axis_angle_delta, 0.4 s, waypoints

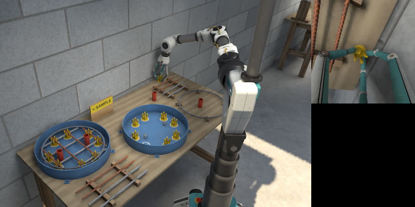R 378 -765 21, 16 -11 -98, 66 -73 19, 18, tips 0 -27 200, 7 6 200, -8 5 200. Base. Camera 354 1059 1073, 2 -82 -57, -100 -5 4

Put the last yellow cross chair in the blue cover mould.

position: 0.0 0.5 2.6; gripper: 0.3; thumb: 0.0 1.3 -0.3; index: -0.4 -1.1 -0.3; middle: 0.4 -1.1 -0.3
base: 0.0 0.0 0.0
